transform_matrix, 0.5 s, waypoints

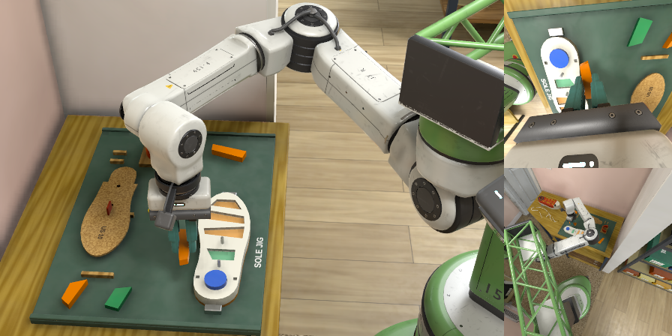R 603 -314 86, 1 0 -100, 76 -65 0, 17. Base. Camera 1080 375 939, -52 -57 -64, -73 68 -1
matrix: 0.648 0.761 0.008 0.603 0.761 -0.648 0.001 -0.314 0.006 0.005 -1.000 0.086; gripper: 0.017
base: 0.000 0.000 0.000

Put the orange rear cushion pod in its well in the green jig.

matrix: 0.988 0.158 0.002 0.560 0.158 -0.988 0.002 -0.318 0.003 -0.002 -1.000 0.086; gripper: 0.016
